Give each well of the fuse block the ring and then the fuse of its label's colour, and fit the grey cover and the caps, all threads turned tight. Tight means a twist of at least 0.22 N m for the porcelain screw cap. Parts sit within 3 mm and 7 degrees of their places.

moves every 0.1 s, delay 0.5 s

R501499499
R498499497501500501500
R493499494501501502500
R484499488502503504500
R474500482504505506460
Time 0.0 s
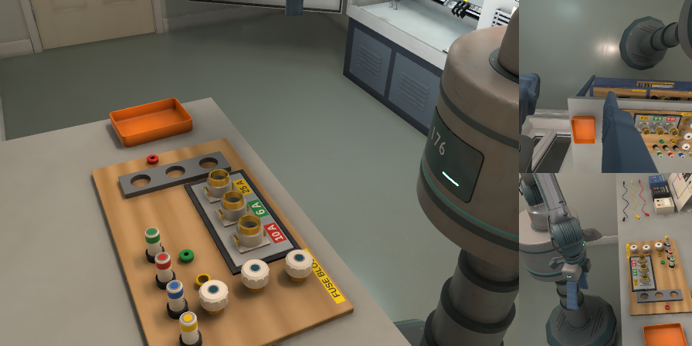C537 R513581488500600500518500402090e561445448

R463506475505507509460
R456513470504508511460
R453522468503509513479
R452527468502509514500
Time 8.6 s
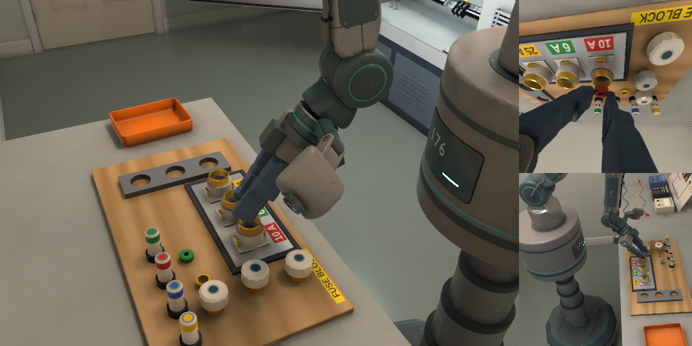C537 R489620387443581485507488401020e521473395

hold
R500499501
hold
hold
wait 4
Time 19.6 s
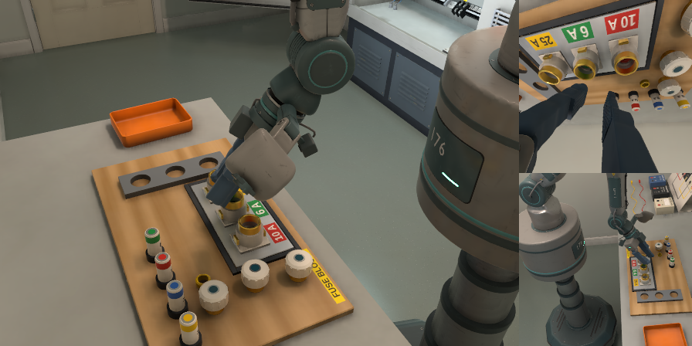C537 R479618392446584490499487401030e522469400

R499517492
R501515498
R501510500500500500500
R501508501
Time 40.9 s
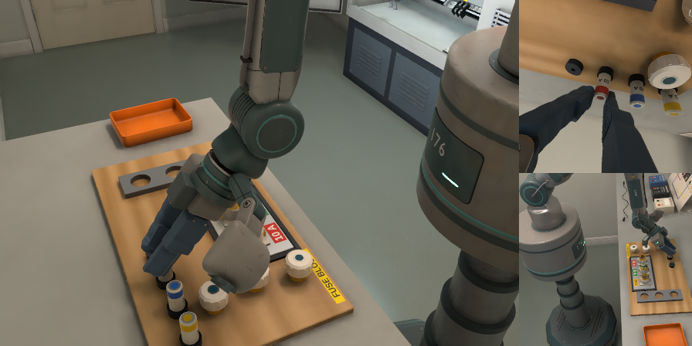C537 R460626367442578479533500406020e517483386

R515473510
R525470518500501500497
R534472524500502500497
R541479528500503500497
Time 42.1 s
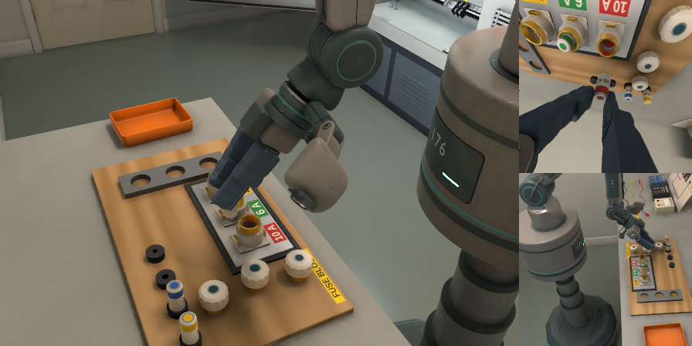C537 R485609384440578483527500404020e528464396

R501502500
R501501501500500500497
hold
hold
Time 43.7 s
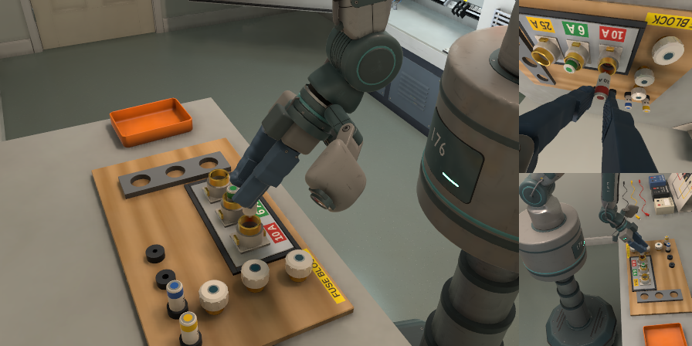C537 R489613386440579485524499403020e525467395

R502509500
R501506501
R501503501
R501501500499501500500
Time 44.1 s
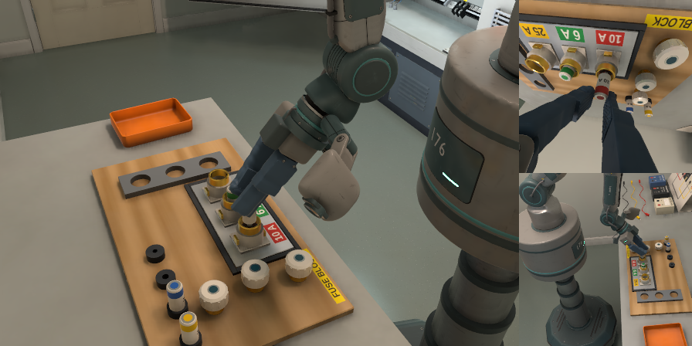C537 R489617387441579485522498402020e522472395

hold
R501499500500500500497
hold
R501498501500500500497
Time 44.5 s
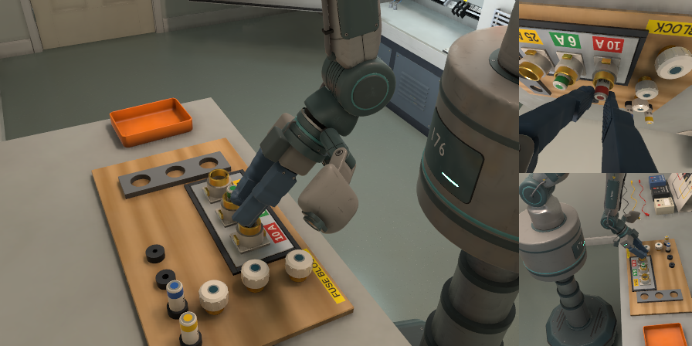C537 R489622386441579485522498402020e519477394

R501498500500500500497
R501499500500500500497
hold
R501499501500500500497
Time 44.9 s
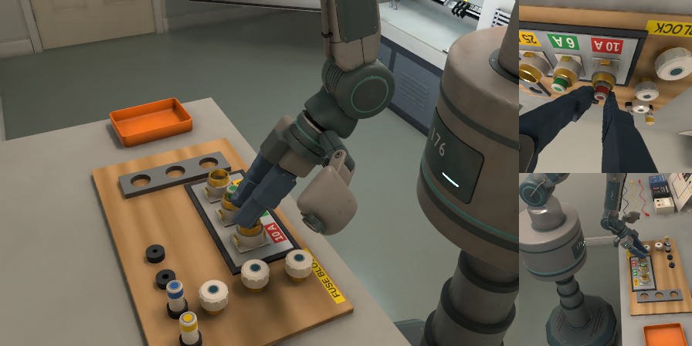C537 R489622386441579485521497402020e518477394

R501498501500500500497
R501499500500500500510
R501499500
hold
hold
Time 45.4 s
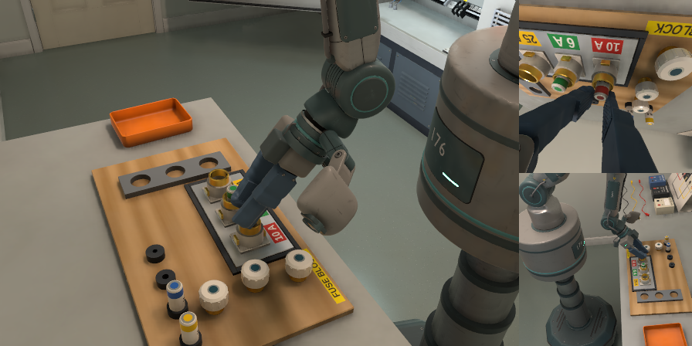C537 R489622386441579485521497402020e518477394

hold
hold
R501494500
R500489498
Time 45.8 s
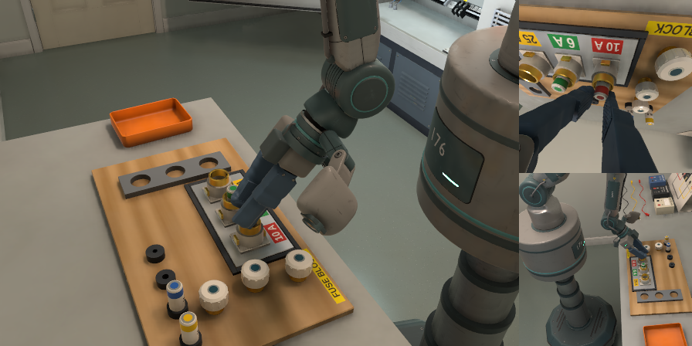C537 R489622386441579485521497402026e518477394

R498483492500498501500
R495481483500496501500
R491484471500493500500
R487489460501491500500
R484494452501490501500
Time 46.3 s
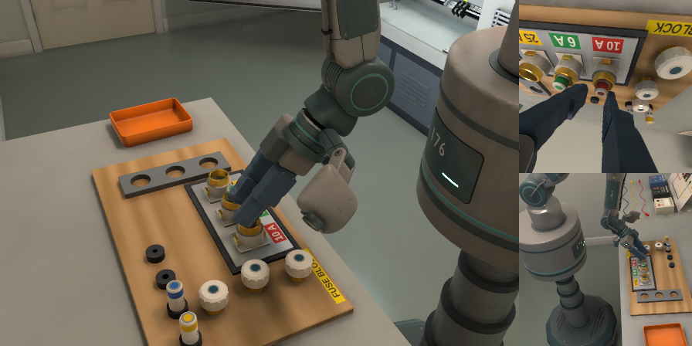C537 R489621386441579485521497402030e519476394

R483497448501489501500
R483499447500489501500
R483499448500490501500
R485499453500492500500
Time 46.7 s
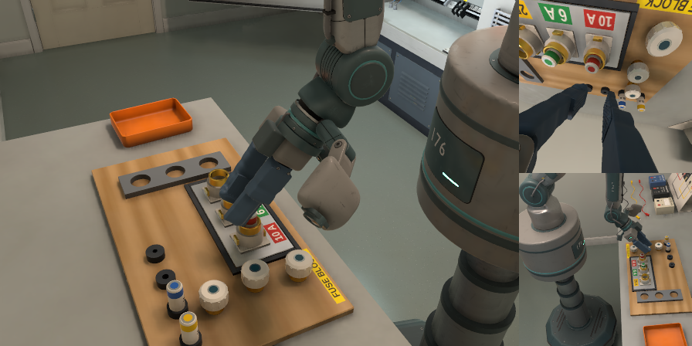C537 R486615378442579481528497404030e524470391

R487500461500493500500
R491503473500495501500
R495506484500497501500
R498506494
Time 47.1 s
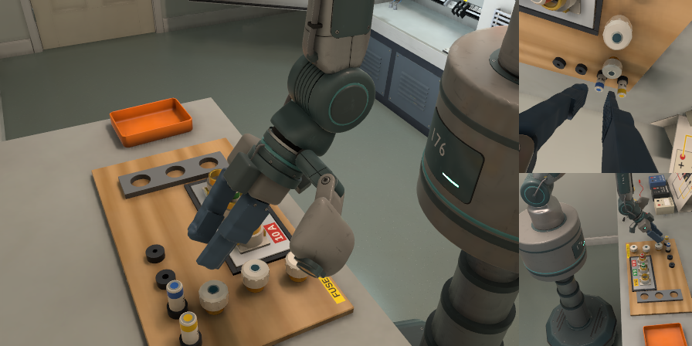C537 R478614356444579474542499409030e528470381

R500506499499499500500
R501505501
R501504501
R501502501
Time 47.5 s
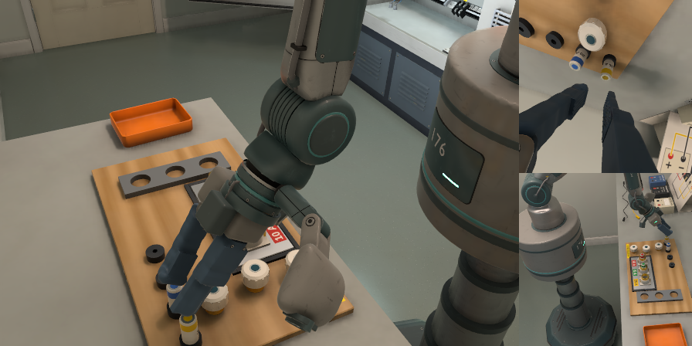C537 R473615341446579470550501413030e530473374

hold
R501499502
hold
hold
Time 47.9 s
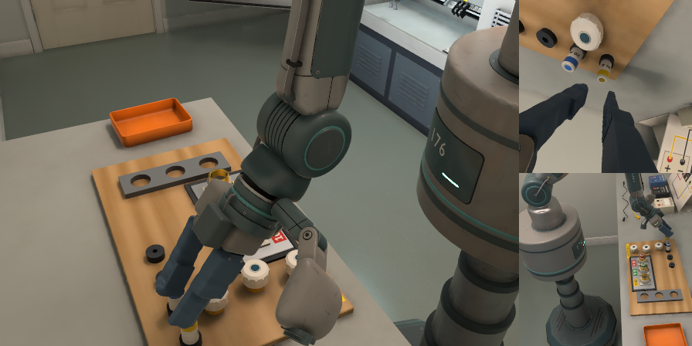C537 R472618340446578469550500414030e528476372

R501499501
hold
hold
hold
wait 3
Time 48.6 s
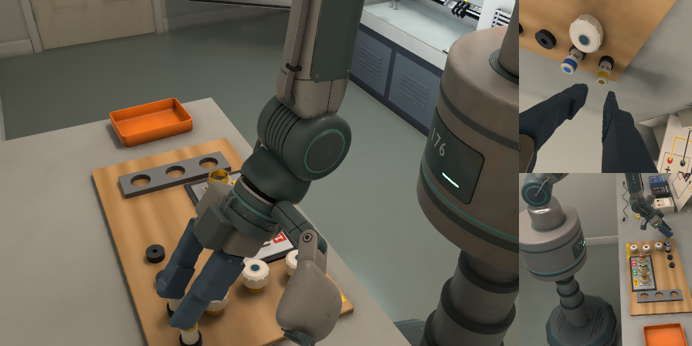C537 R472619340446578469550500414030e528476372

hold
R501498502
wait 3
R500502501
R501506501
R501510502
R500511502
R500510503
R500507503
R500504503500501500500
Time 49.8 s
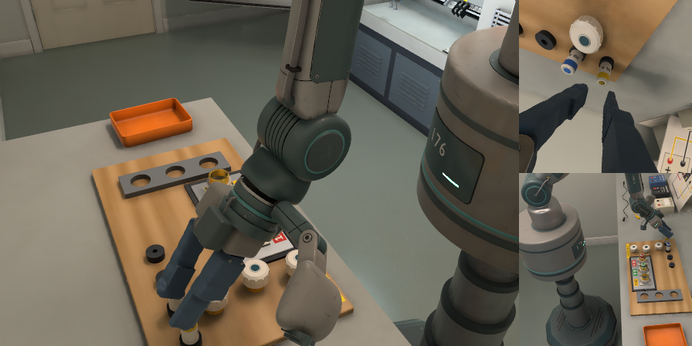C537 R472620340446578469550500414030e527477372

hold
R500500501
hold
hold
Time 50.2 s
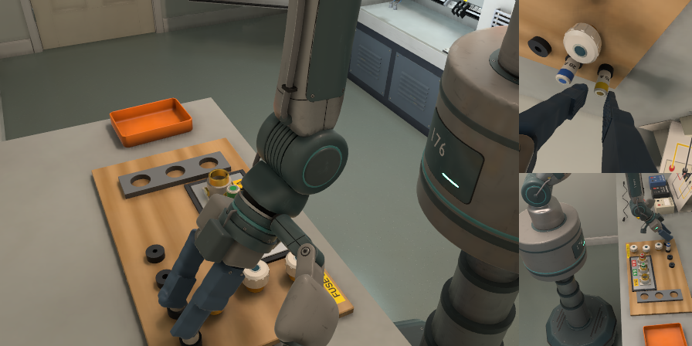C537 R472625341446578469551500414030e525481371

hold
R501498501500500500487
hold
hold
hold
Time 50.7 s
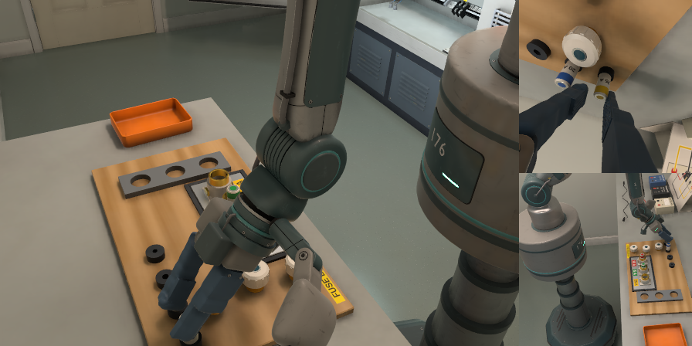C537 R472626341446579469550500413030e524482371

hold
hold
R501499501500500500496
hold
hold
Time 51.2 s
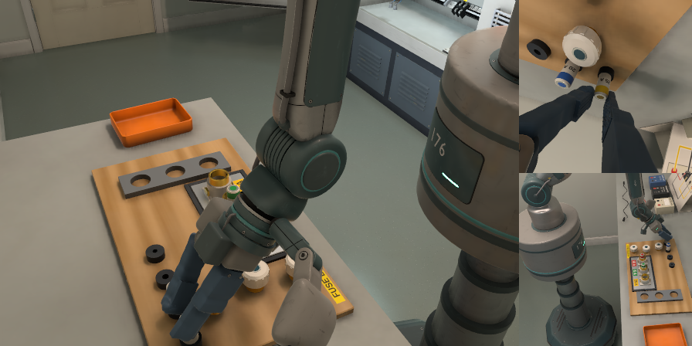C537 R472626341446579469550500413020e524482371

R501493502
R501486503
R501476510500501500500
R501470521500503500500
R501465534500506500500
R501466545500508500500
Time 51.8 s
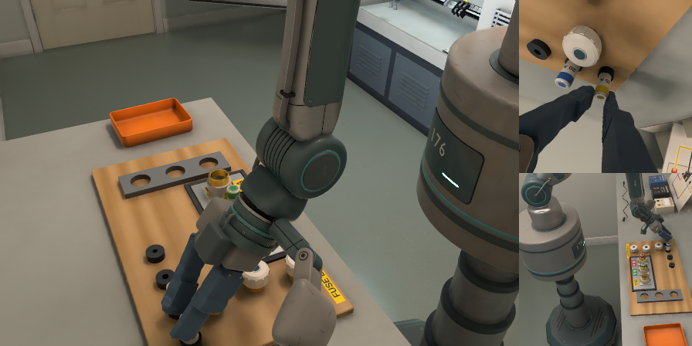C537 R472626341446579469550500413020e524482371

R501471553500510500500
R502479557500511501500
R502488559500511501500
R502495559501512500500
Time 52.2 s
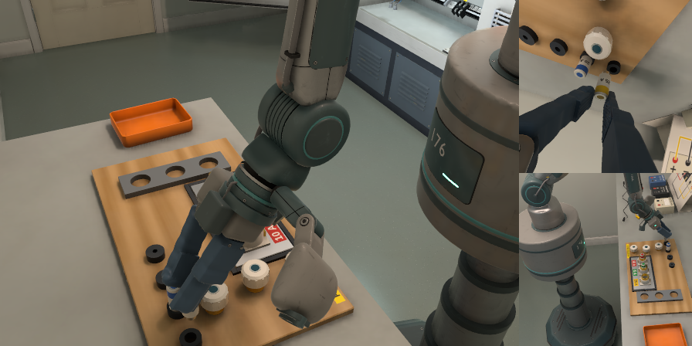C537 R472616347446579471547500412020e527475375

R501499559501513500500
R502499559501513500500
R502499559500513500500
R503499558500513500500
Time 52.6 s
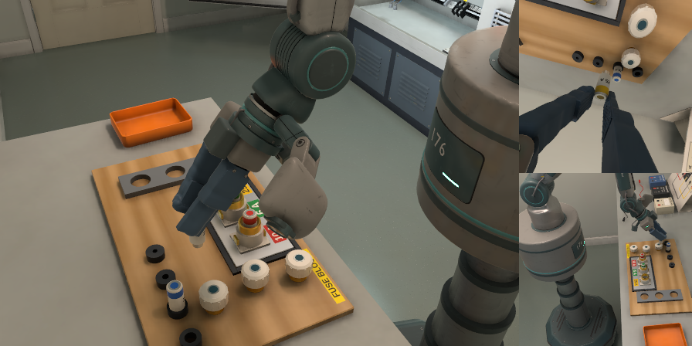C537 R473606368442578478535500406020e531463388

R502501553501512500500
R502503545501511500500
R502506532501508500500
R502509520501505500500
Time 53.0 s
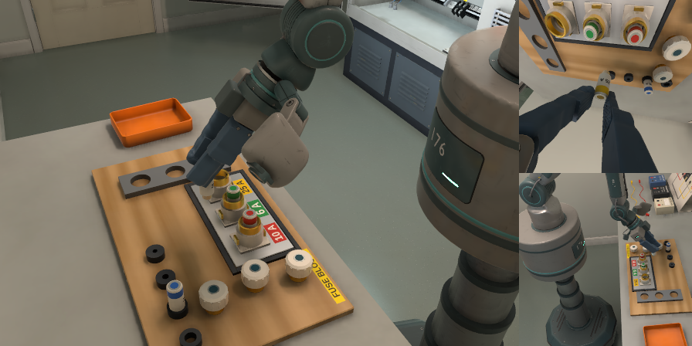C537 R474605393439579488518500402020e529461401

R501510509
R501510502
R501508499
R501505499
